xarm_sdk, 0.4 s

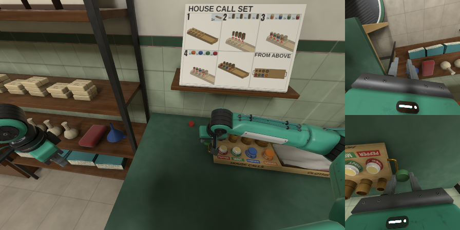R 523 -236 908, 35 -5 -94, 16 99 1, 37. L 439 339 999, 13 -1 -99, 59 81 7, 24. Base. Head -8 40. Camera 139 -11 1416, 76 -11 -64, -14 -99 0
right.set_servo_cartesian([523.0, -235.9, 908.4, 179.3, 20.6, 170.5])
right.set_gripper_position(286)
left.set_servo_cartesian([438.6, 339.5, 999.4, 176.2, 6.5, 143.6])
left.set_gripper_position(184)
base.move(0.0, 0.0, 0.0)
head.move(-8.0, 40.0)

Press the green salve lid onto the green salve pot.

right.set_servo_cartesian([491.2, -307.3, 912.5, 179.3, 20.5, 169.6])
right.set_gripper_position(208)
left.set_servo_cartesian([438.4, 339.5, 999.5, 176.1, 6.5, 143.6])
